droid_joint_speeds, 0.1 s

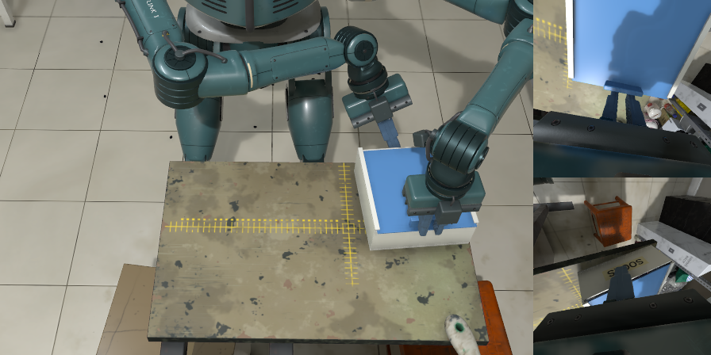R joints 84 -19 -96 91 -124 72 -72, 313 264 59, 32 41 -86, -21 91 35, 0. L joints 96 52 -98 89 -87 87 -139, 510 299 83, 0 1 -100, -7 100 1, 14. Torso joints 250. Base. Camera 1075 28 994, -59 0 -81, 0 100 0

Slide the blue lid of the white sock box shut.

[0.00, 0.00, 0.00, 0.00, 0.00, 0.00, 0.00, 1.00, 0.00, 0.07, 0.00, 0.14, -0.01, 0.00, 0.07, 0.87, 0.000, 0.000, 0.000, 0.00]
